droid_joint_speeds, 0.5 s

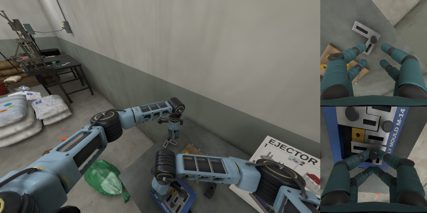R joints 63 10 -92 113 -116 92 121, 276 53 61, -2 3 -100, -94 33 3, 8, tips 19 -12 130, 19 12 130, -19 4 130, -19 -5 130. L joints 74 14 -83 65 -106 87 65, 550 57 82, 0 1 -100, 97 24 0, 27, tips 19 21 131, 19 -22 131, -19 -21 131, -19 21 131. Torso joints 761. Base. Camera 138 23 623, 76 20 -62, 26 -97 0

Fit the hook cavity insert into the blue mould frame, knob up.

[-0.02, 0.00, -0.02, -0.02, -0.02, -0.02, -0.01, 1.00, 0.000, 0.000, 0.000, 0.000, 0.000, 0.000, 0.000, 0.000, 0.000, 0.000, 0.000, 0.000, 0.00, 0.00, 0.00, 0.00, 0.00, 0.00, 0.00, 0.76, 0.000, 0.000, 0.000, 0.000, 0.000, 0.000, 0.000, 0.000, 0.000, 0.000, 0.000, 0.000, 0.000, 0.000, 0.000, 0.000]
